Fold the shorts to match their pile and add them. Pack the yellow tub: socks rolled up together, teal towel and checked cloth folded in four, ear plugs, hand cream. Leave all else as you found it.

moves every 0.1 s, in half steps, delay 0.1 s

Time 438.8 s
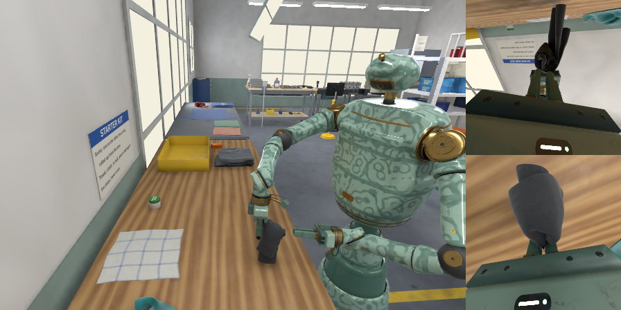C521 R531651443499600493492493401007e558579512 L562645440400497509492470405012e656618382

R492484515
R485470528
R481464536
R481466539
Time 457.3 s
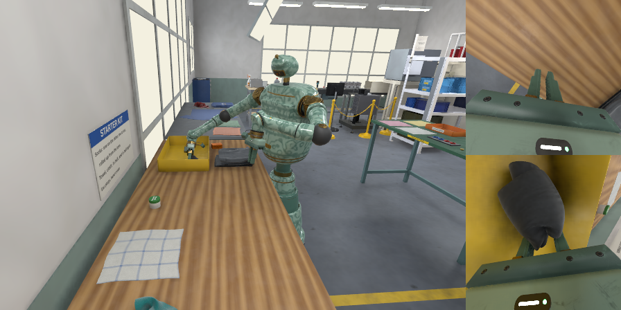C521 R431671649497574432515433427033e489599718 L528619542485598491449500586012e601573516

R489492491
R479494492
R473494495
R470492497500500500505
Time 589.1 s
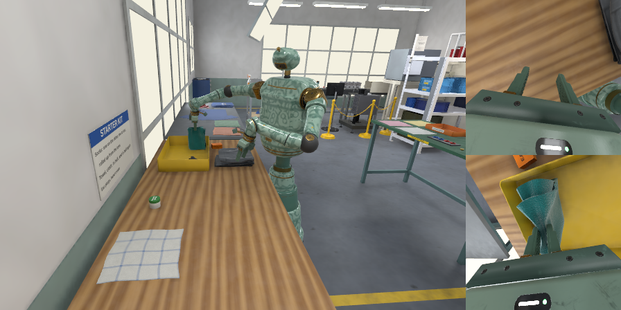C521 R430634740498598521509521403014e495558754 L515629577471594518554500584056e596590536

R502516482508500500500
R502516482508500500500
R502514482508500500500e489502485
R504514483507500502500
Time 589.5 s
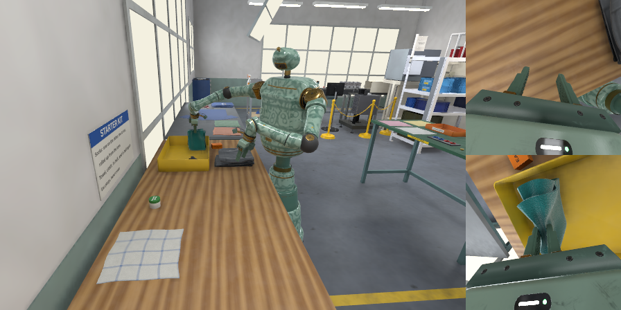C521 R430638736498596526509526404014e493560751 L515629577471594518554500584056e596590536

R502514482507500502500
R504514483508500500500
R501514483508500500500
R501514483508500500500
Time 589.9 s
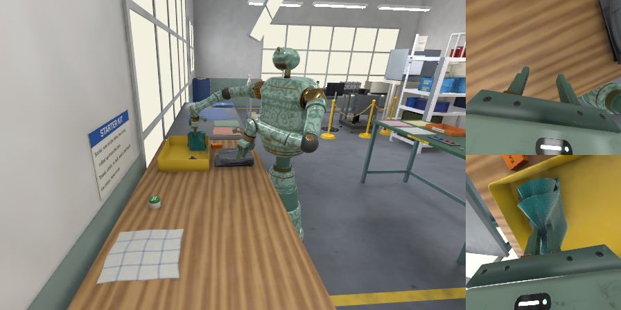C521 R431641732497595531509531405014e491561748 L515629577471594518554500584056e596590536

R502514485508500500500
R504514483507500502500
R504514483507500502500
R502512485508500500500
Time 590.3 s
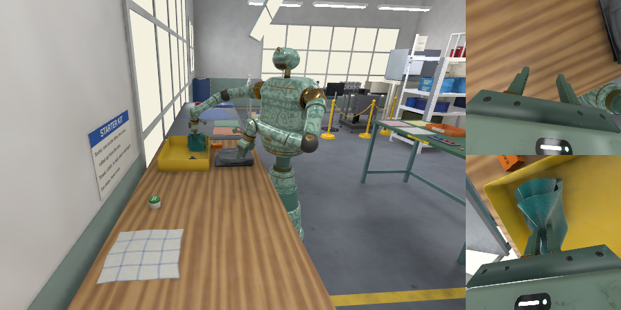C521 R431645728497593536509536407014e489564744 L515629577471594518554500584056e596590536

R502512485508500500500
R501514483507500502500
R502512485507500502500
R503508492
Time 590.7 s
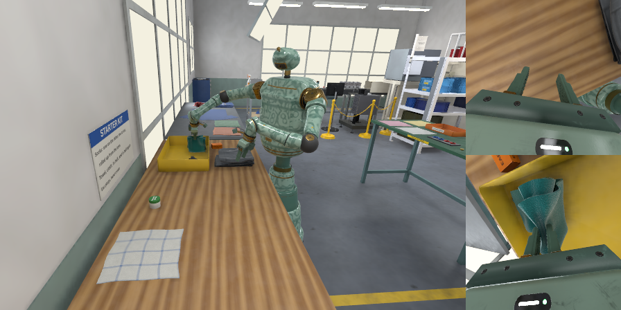C521 R431648725496591541509541409014e487566740 L515629577471594518554500584056e596590536

R501502499
hold
hold
R500490506
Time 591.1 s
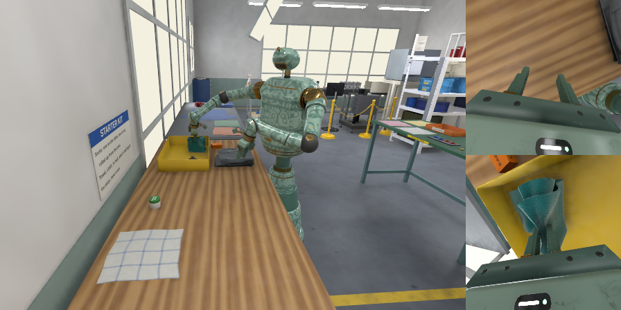C521 R431649723496591542508542410014e486567739 L515629577471594518554500584056e596590536

R501482513500500500500
R501478516499500499500
R499478517
R498480515500500500500
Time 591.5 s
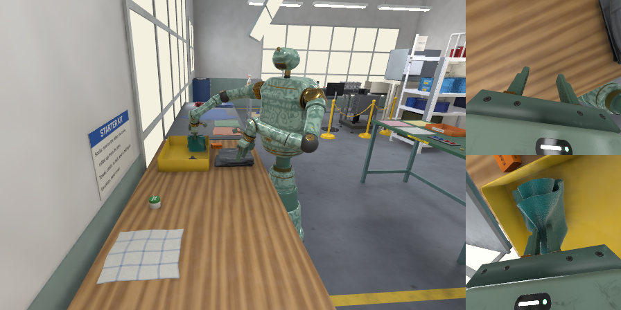C521 R431646725496591541509541409014e487566741 L515629577471594518554500584056e596590536

R498478515
R499478517499500499500
R501478518
R499478520499502501500
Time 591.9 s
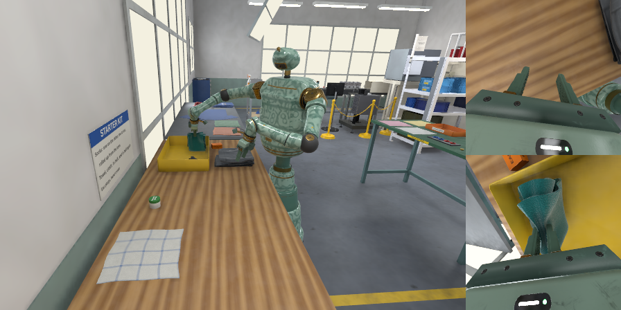C521 R431642729496592540509540409014e489563744 L515629577471594519554500584056e596590536

R499478520499502501500
R499476520499500499500
R499476520499500499500
R498476521
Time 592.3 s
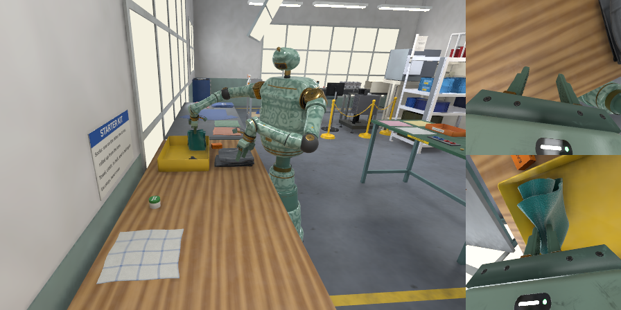C521 R431637733497592538509539408014e490561747 L515629577471594518554500584056e596590536

R499476523497500500500
R499476523
R499476523
R499476523500500500500
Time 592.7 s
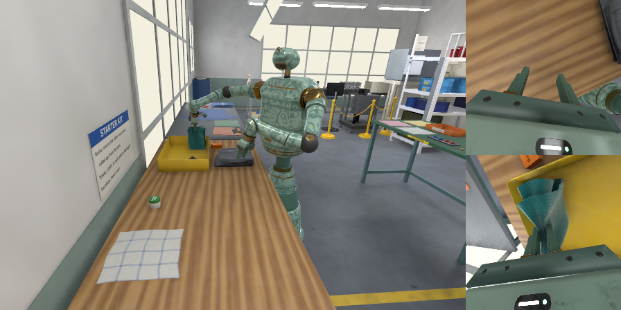C521 R430632738497593537508537407014e492558751 L515629577471594518554500584056e596590536

R499476523
R499476523497500500500
R499476525
R499478525
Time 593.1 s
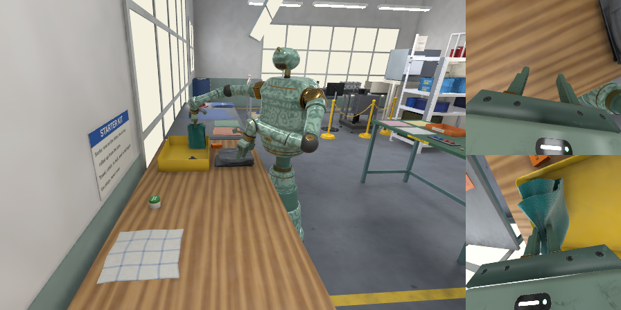C521 R430627743497593536508536407014e494556753 L515629577471594518554500584056e596590536

R499478523
R499480523499500501500
R499482523497500500500
R499482523
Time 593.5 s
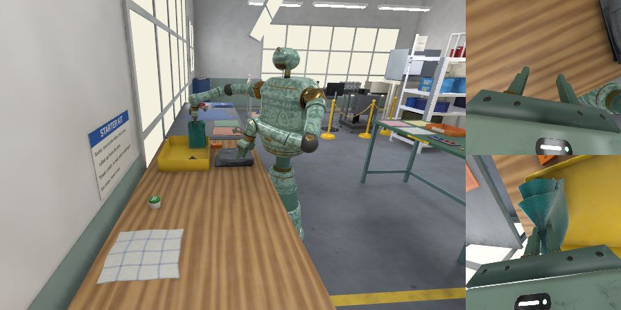C521 R429623748497594535508535407014e496554755 L515629577471594518554500584056e596590536

R499482523
R499484523
R499484523
R499486523
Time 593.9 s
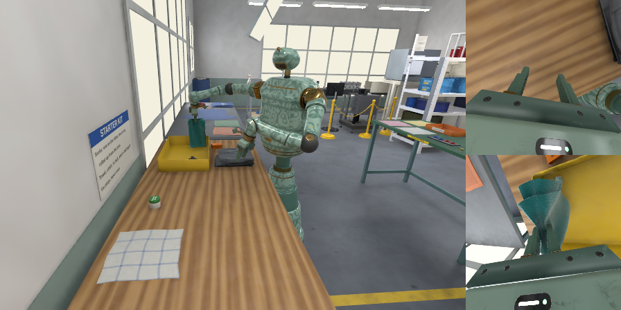C521 R429619753497594534508534406014e498553757 L515629577471594518554500584056e596590536

R499486523
R499486523
R499488520
R499494511
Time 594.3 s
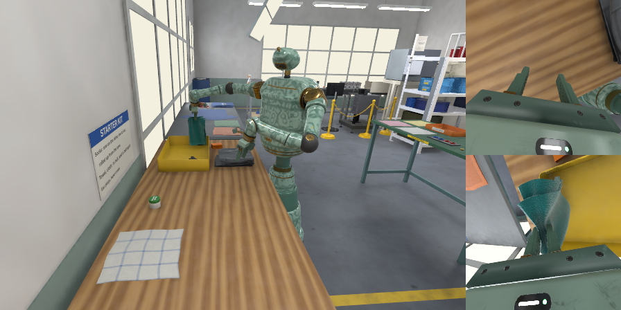C521 R428616758497594534508534406014e499552758 L515629577471594518554500584056e596590536

hold
hold
hold
hold
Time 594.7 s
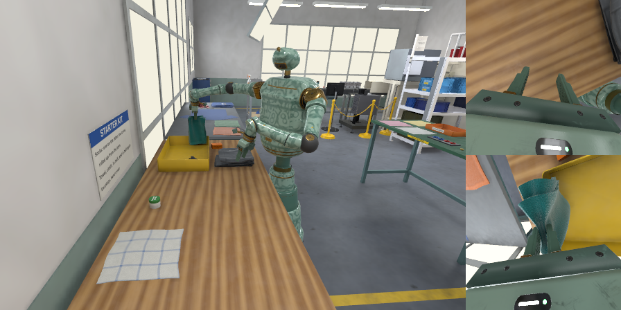C521 R428616759497594534508534406014e499552758 L515629577471594518554500584056e596590536

hold
hold
hold
hold
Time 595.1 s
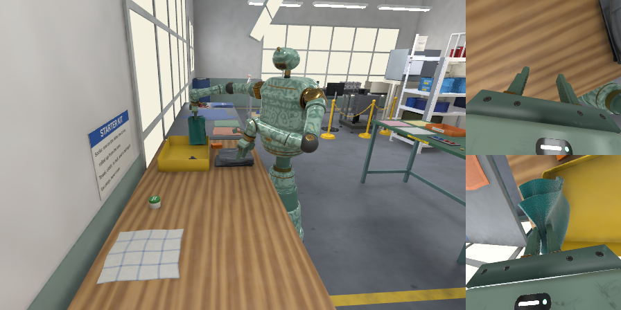C521 R428616759497594534508534406014e499552758 L515629577471594518554500584056e596590536

hold
hold
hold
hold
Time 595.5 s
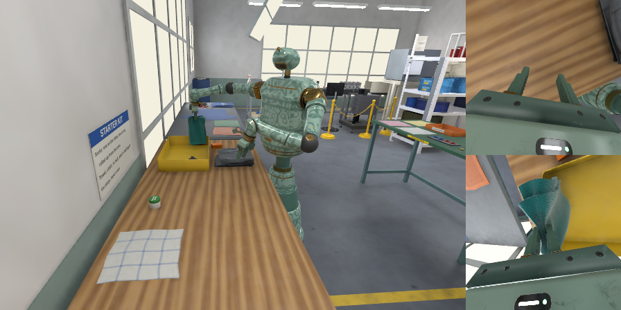C521 R428616759497594534508534406014e499552758 L515629577471594518554500584056e596590536

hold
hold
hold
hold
